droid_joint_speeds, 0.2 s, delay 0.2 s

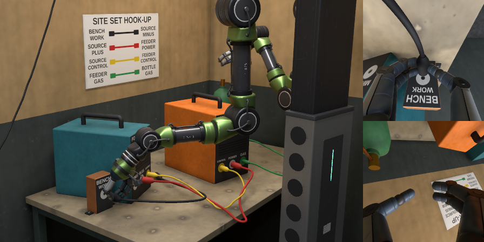R joints 8 7 138 -2 -90 -104, 564 -208 435, 62 52 -59, -49 84 22, 31, tips 0 -24 129, 12 24 130, -12 24 130. L joints 67 -10 99 -2 -43 -143, 287 589 73, 41 3 -91, -9 100 0, 16, tips 0 16 143, 12 -19 146, -12 -16 145. Torso joints 754. Base. Camera -1019 1446 712, 73 -65 -24, -66 -75 0

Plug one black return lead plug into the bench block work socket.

[0.00, 0.00, 0.00, 0.00, 0.00, 0.00, 0.76, 0.000, 0.000, 0.000, 0.000, 0.000, 0.000, 0.000, 0.000, 0.000, -0.10, 0.07, -0.07, -0.10, -0.01, 0.14, 0.99, 0.000, 0.000, 0.000, 0.000, 0.000, 0.000, 0.000, 0.000, 0.000, 0.000, 0.000, 0.000, 0.00]
